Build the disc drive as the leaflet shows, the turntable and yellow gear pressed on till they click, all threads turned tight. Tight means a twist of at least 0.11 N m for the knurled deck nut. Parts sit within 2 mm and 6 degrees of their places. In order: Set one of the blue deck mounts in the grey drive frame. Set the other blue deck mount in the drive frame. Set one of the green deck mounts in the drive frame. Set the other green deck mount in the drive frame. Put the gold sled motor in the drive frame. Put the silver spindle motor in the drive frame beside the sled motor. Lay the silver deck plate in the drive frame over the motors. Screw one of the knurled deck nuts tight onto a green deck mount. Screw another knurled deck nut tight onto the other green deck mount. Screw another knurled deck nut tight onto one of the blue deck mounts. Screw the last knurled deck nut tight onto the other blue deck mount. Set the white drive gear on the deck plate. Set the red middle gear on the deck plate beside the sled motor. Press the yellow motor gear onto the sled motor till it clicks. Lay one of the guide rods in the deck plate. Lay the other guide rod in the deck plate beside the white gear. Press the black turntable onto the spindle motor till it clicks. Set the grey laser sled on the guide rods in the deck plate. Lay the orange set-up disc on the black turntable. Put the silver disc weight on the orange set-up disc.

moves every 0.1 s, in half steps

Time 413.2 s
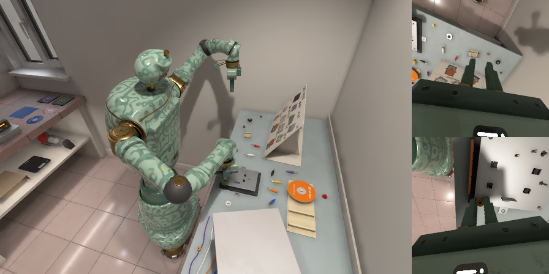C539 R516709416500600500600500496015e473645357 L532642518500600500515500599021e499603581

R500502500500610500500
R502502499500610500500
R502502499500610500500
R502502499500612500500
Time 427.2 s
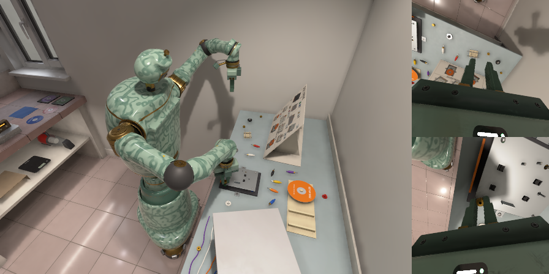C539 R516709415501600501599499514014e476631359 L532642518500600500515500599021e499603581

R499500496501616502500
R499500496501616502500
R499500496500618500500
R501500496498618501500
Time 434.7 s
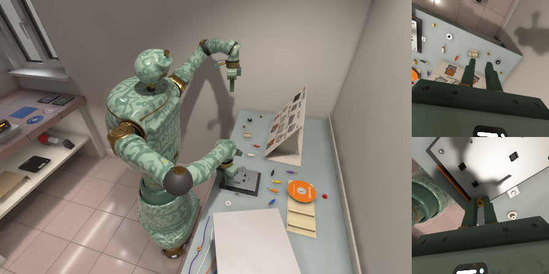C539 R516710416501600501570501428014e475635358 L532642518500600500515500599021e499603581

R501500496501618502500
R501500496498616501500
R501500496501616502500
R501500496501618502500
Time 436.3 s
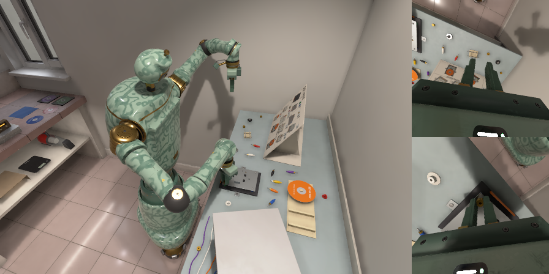C539 R516710416501600500445500583014e470660359 L532642518500600500514500599021e499603581

R498500492498572501500
R498500494498530501500
hold
hold
R499500498500500500500
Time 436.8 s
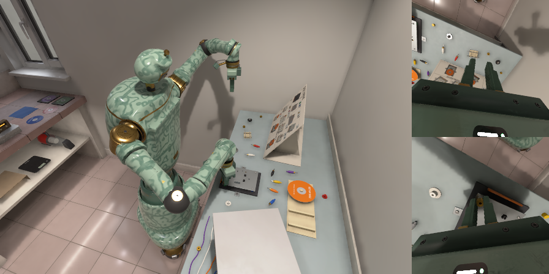C539 R516710416501600500464500593014e470662360 L532642518500600500515500599021e499603581

hold
hold
hold
R500500500500500500500
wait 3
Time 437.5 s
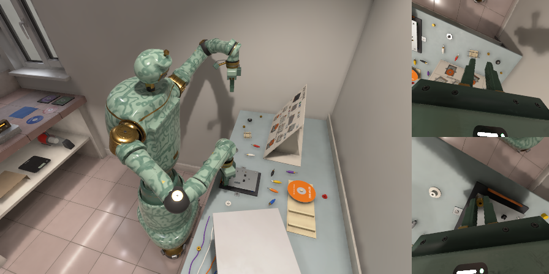C539 R516710416501600500463500593014e470662360 L532642518500600500515500599021e499603581

R499500498500494500510
R499500496500458500509
R498500494498416501500
R499498496497392499500
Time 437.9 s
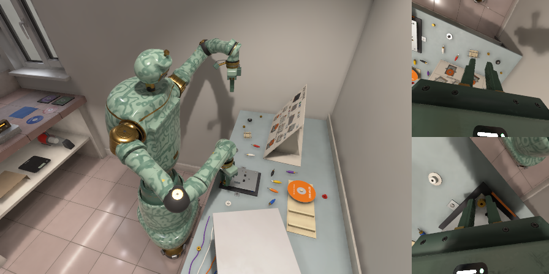C539 R516710415501600499429501570023e470659359 L532642518500600500515500599021e499603581

R499498498500386500500
R497500499500386500500
R498500501500388500500
R498498501500388500500
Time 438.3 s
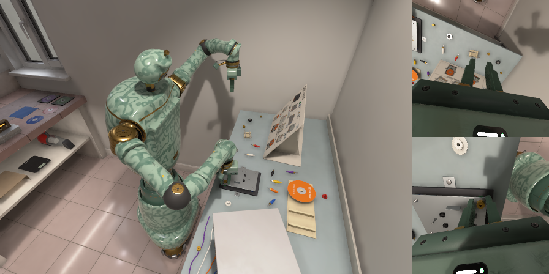C539 R516710415501600500400501494023e471652358 L532642518500600500515500599021e499603581

R500498500500386500500
R500498500500386500500
R500498500502388499500
R500498500502388499500
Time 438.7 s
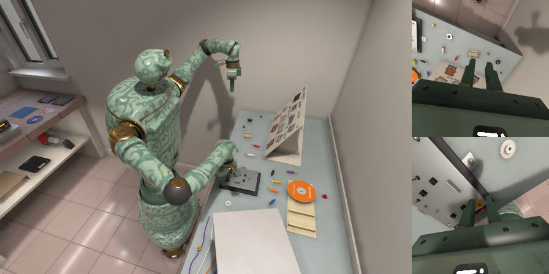C539 R516710415501600501437501422023e473646357 L532642518500600500515500599021e499603581

R498498501499386498500
R499500503499386498500
R501500502500386500500
R500498500500386500500
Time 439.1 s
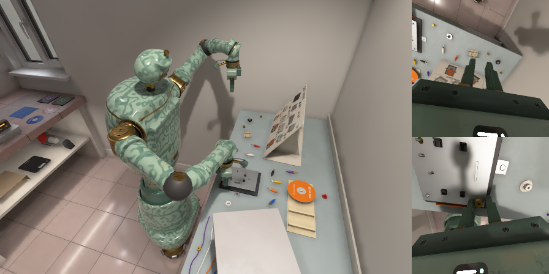C539 R516710415501600500516500401023e474640357 L532642518500600500515500599021e499603581

R499498498500388500500
R498498501502388499500
R498498501502386499500
R498498501499386498500
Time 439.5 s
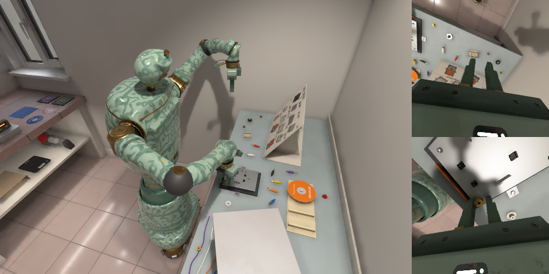C539 R516710415500600501584500445023e475635358 L532642518500600500515500599021e499603581

R500500500499386498500
R500500500500386500500
R500498500500388500500
R498498501500388500500
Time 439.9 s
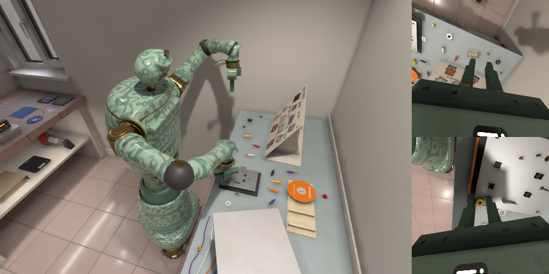C539 R516710415500600501597500525023e476630359 L532642518500600500515500599021e499603581

R498498501500386500500
R498500501500386500500
R500500500500386500500
R500498500500386500500
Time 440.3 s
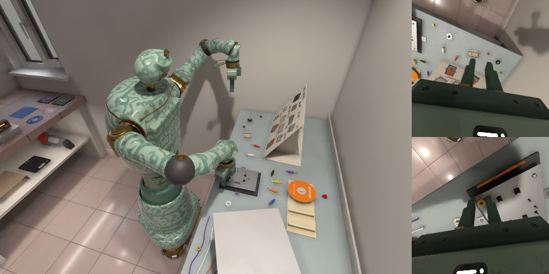C539 R516710415500600500546500589023e477626361 L532642518500600500515500599021e499603581

R500498500499402498486
R497500499500480500500
R498498501500562500500
R500498500500606500500
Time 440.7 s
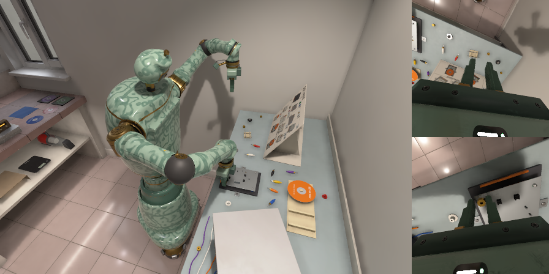C539 R516710415500600500548500587021e477625361 L532642518500600500515500599021e499603581

R500500500500614500500
R497500497501614502500
R497500497500614500500
R497500499500614500500
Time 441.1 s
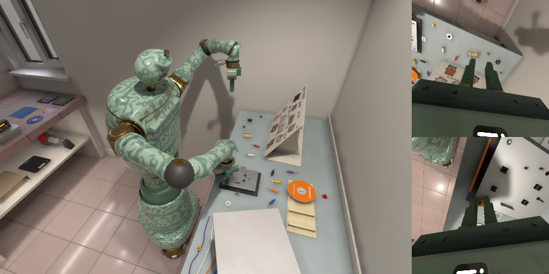C539 R516710415500600500597499523014e476629360 L532642518500600500514500599021e499603581

R497500499501614502500
R499500498501614502500
R499502498500614500500
R499502498500614500500
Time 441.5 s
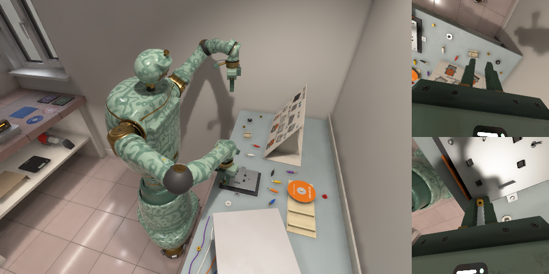C539 R516710415501600501582500443014e475634358 L532642518500600500515500599021e499603581

R501502497500614500500
R501502497500614500500
R501502497500614500500
R503502495500614500500
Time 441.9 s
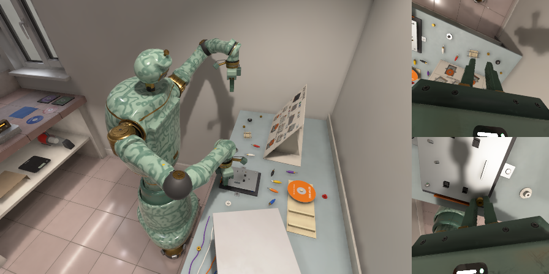C539 R516710416501600501523501403014e474639357 L532642518500600500515500599021e499603581

R503502495500614500500
R503502495500614500500
R503502495500614500500
R502502493500614500500
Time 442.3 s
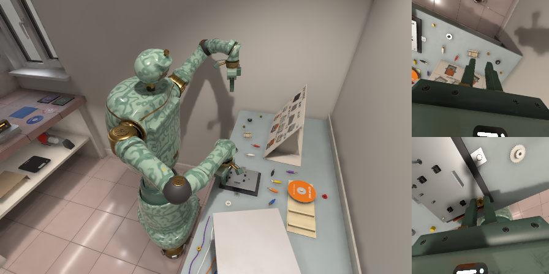C539 R516710416501600501436502423014e473645357 L532642518500600500514500599021e499603581

R502502493498610501500
R497500499500462500500
R496500501
hold
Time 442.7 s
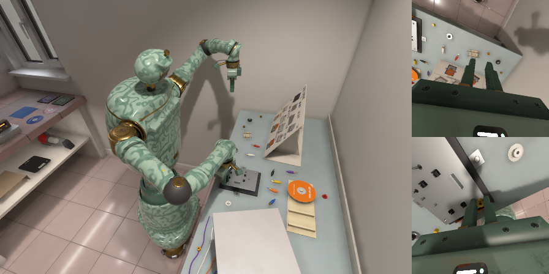C539 R516710416502600501440502420014e473645357 L532642518500600500515500599021e499603581

hold
hold
R498498501500500500500
R498498501500500500492
hold
hold
R498498501500500500500
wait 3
R498498501500500500510
R498498501500500500507
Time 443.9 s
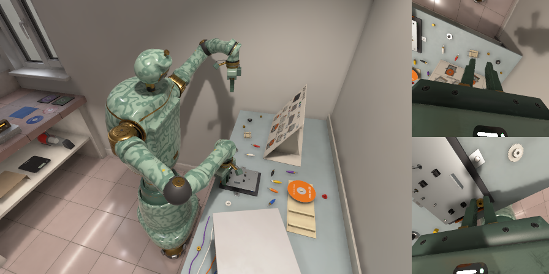C539 R516710416502600501440502420014e473645357 L532642518500600500515500599021e499603581

hold
R500500500
hold
hold
hold
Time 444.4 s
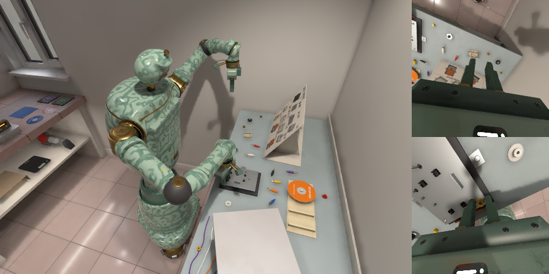C539 R516710416502600501440502420021e473645357 L532642518500600500515500599021e499603581

R498484501500498500500 L519488515500500500511
R496470501 L544480528e495488497
R495456497500498500500 L565488540e505500496
R491448490 L576506547e516518497
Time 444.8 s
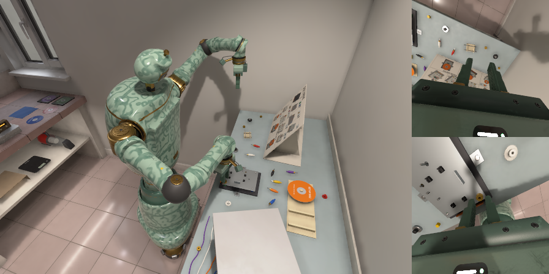C539 R515703415502600501441502419021e473642356 L542640524500600500515500599032e499602581

R481438473 L571540545
R467434454 L555572535
R452444435501500502500 L534592521
R442460424 L521600512
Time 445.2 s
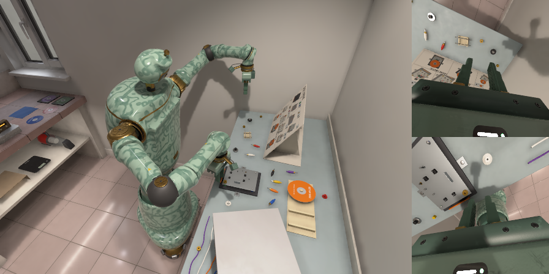C539 R508691405501600501441502419021e464634348 L553655530499600500515500599032e503610582

R438476417499500503500 L511604507
R437484415 L505604503500500500500
R437490415 L501604502
R437492415 L498604501
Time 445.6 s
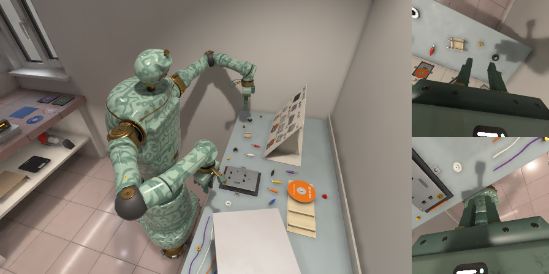C539 R495688387501600501441501419021e445632337 L554678531499600500514500599032e504620584

R442492422 L498604501
R449492430499500503500 L500602500
R458494442 L500594500
R467496456 L500584500
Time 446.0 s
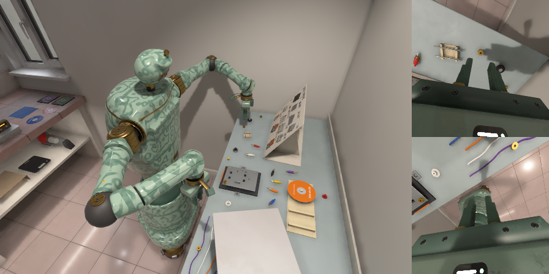C539 R485686373500600500441501419021e426631333 L554699531499600500514500599032e506627584

R479498475 L498568501e507514496
L498552501
L500528500
L500510500
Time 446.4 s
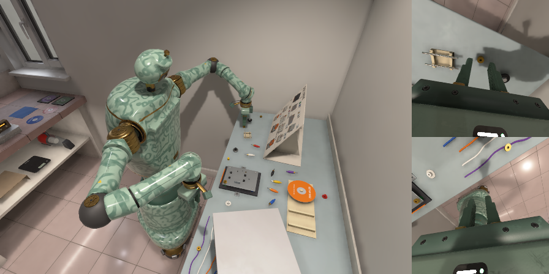C539 R484686371500600500441500419021e422632332 L554708531499600500514501599032e508630582

hold
hold
L501516502
L501532502
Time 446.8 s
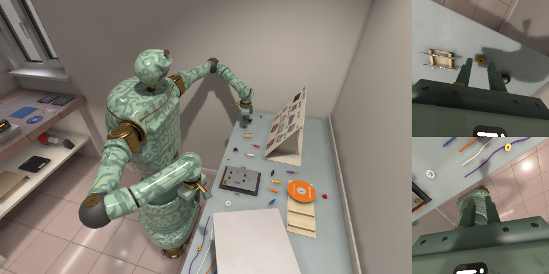C539 R484686371500600500441500419021e422632332 L554711531499600500514501599032e508630582

L499536503
R500498500 L500526500
L498514501
hold
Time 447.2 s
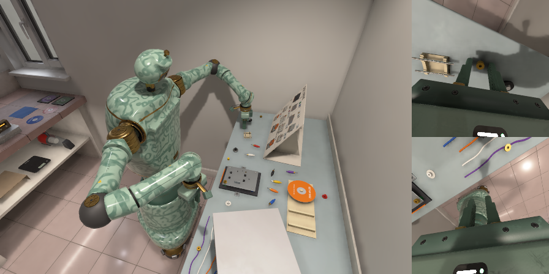C539 R484686371500600500441500419021e422632332 L554716531499600499514501599032e509632581

hold
L500500500500500500476
hold
hold
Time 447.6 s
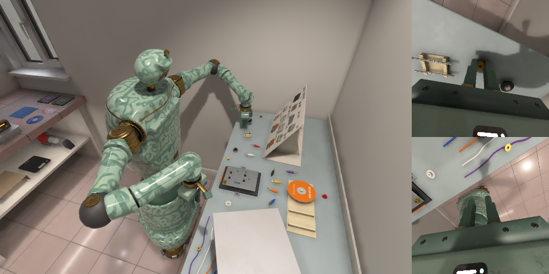C539 R484686371500600500441500419021e422632332 L554716531499600499514501599015e509632581

hold
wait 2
L498486501
L497474499
L498460494500498500500
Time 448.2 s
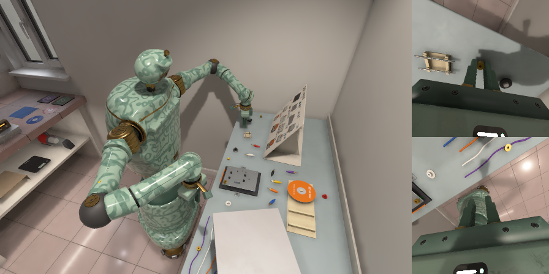C539 R484686371500600500441500419021e422632332 L554712531499600499514501599015e508632582

L495450483500496500500
L485446459500492500500
L476446430500490500500
L468460407500490500500e538468454
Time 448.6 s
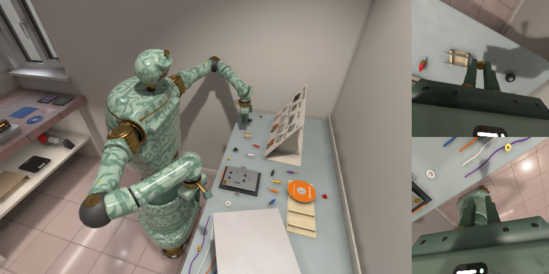C539 R484686371500600500441500419021e422632332 L550701521500600500508500600015e510628580

L465476398500490500500e546464439
L464490394499490503500e548474432
L464496394498490501500e547480424
L462500394498490501500
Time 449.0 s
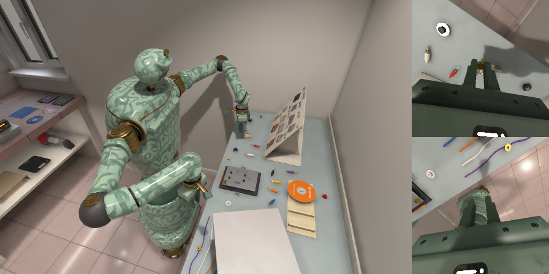C539 R484686371500600500441500419021e422631332 L544699501499600500502500600015e520621565

L464500392498490501500
L464500392498488501500
L464498392498488501500
L462498394500490500500
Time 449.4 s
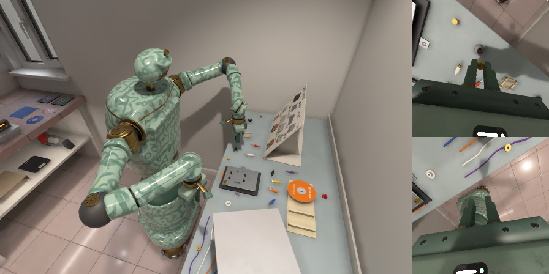C539 R484686371500600500441500419021e422631332 L535699476499600501492499600015e528618545

L462500394500490500500
L464500394497490499500
L465500396497490499500
L465500402498490501500
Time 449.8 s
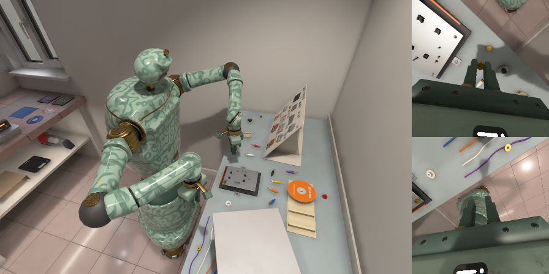C539 R484686371500600500441500419021e422631332 L527700454499600501485499599015e530616523

L470502411498490501500
L475508428498492501500
L481510447
L489506472499498498500
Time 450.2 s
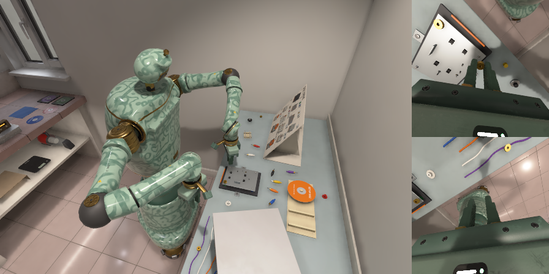C539 R484686371500600500441500419021e422631332 L522701440499600501480499598015e528618507

L498502492499498498500
hold
hold
hold
hold
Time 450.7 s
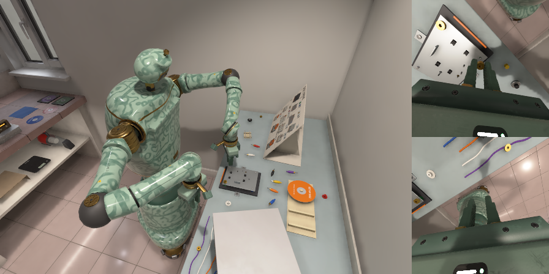C539 R484686371500600500441500419021e422631332 L522702439500600501479499598015e528618506

L500506500
L501512502
L501516502
L501516502
